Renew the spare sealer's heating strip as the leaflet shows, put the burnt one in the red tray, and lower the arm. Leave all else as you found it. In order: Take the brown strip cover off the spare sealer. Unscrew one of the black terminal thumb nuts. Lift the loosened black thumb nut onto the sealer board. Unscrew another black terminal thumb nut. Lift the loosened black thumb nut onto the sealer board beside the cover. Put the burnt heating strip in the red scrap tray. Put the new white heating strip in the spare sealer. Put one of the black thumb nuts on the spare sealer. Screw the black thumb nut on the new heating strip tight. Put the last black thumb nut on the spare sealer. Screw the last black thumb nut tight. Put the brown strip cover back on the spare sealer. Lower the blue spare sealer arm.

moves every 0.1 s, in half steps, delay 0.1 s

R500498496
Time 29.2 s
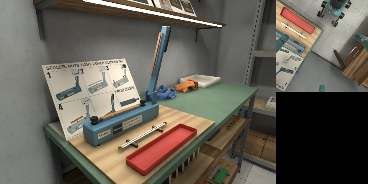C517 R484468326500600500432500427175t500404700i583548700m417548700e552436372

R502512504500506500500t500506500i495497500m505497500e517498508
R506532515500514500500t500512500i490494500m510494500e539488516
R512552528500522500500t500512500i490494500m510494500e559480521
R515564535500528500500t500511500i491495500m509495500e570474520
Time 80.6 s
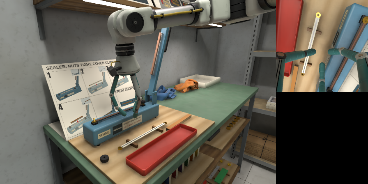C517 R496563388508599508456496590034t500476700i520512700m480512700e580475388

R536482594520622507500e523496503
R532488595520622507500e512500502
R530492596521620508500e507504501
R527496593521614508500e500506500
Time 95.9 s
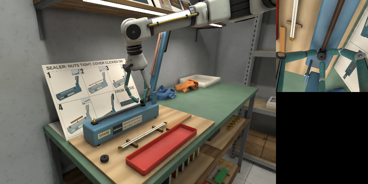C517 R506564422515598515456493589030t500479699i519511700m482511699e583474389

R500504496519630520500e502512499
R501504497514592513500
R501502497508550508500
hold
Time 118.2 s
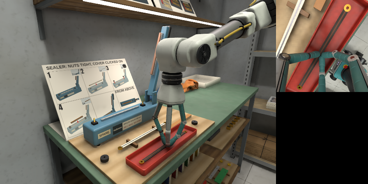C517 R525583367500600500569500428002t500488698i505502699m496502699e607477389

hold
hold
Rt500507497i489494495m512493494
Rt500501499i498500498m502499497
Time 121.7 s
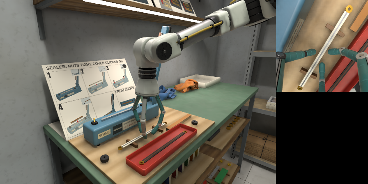C517 R508582384500600500570500428034t500477700i520512699m480512699e594476389

Rt500505500i496498500m504498500
Rt500505500i496498500m504498500
Rt500505500i496498500m504498500
Rt500505500i496498500m504498500
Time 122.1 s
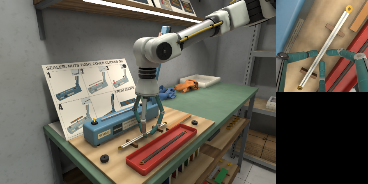C517 R508582384500600500570500428021t500484700i515509699m485509699e594476389

Rt500505500i496497500m503498500
Rt500500499i496497500m504497500
Rt500499499i496497500
Ri496497500m504497500
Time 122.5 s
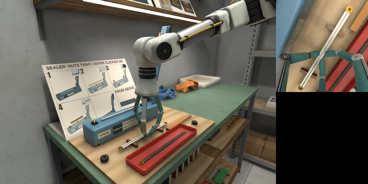C517 R508582384500600500570500428015t500487700i512507700m488508700e594476389

Ri496497500m504497500
Rt500499500i495497500m504497500
Ri495496500m505497500
Ri495496499m505496499
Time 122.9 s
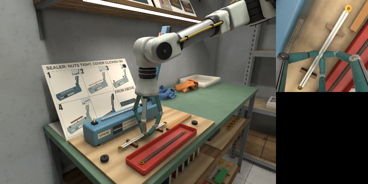C517 R508582384500600500570500428010t500484699i508505700m492505700e594476389

Rt500501500i498498499m502498499
Rt500506498i493495496m506496496
Rt500508498i491494496m508495496
Ri491494496
R501494497
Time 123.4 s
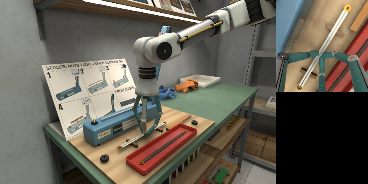C517 R508582384500600500570500428004t500485699i505503699m495503699e594476389

R499490498t500505499i490495496m509495497
R499480498t500506498i489494495m511494496
R498470496t500507497i487493494m512494495
R500470496t500508497m513494494
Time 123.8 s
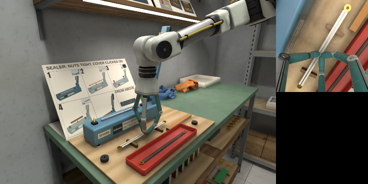C517 R508581384500600500570500428002t500487699i504502699m495502699e594476389

R500478496
hold
hold
hold
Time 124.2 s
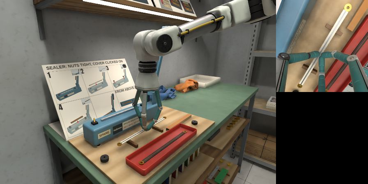C517 R508577384500600500570500428002t500487698i504502699m496502699e595474390

hold
R480476509
R457454521
R428428540499500503500e449470498
R413418552e435464495
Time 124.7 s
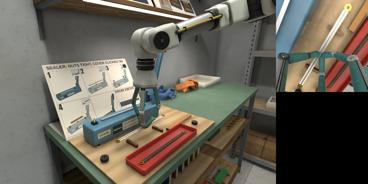C517 R506574385500600500570500428002t500487698i504502699m496502699e593473390

R417422555499502503500
R429438548
R455462532
hold
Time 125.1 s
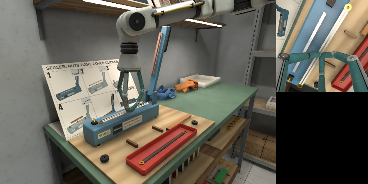C517 R492562394499600499569500428002t500487698i504502699m496502699e582468389

R494492502501500502500
hold
R501496497
hold
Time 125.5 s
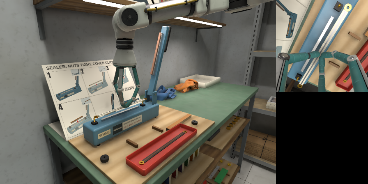C517 R489560396498600499569500428002t500487698i504502699m496502699e580467388

R496498502
R489502509
R484504513
R484504513
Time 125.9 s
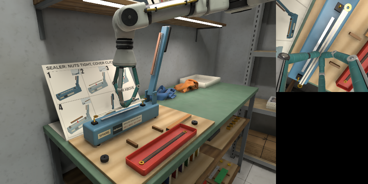C517 R488560397498600499569501428002t500487698i504502699m496502699e579467388

R489502509
R495502504500500500500
R499502498
hold
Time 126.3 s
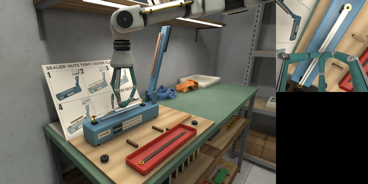C517 R486561400498600499569500428002t500487698i504502699m496502699e577469388

hold
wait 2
R498500496
R498502496
R498504496
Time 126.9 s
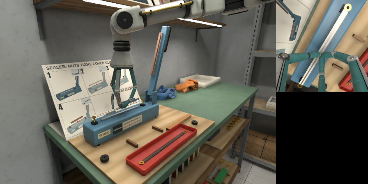C517 R486562399498600499569500428002t500487698i504502699m496502699e577469388

R501506497
R501508497
R501510497
R501514497
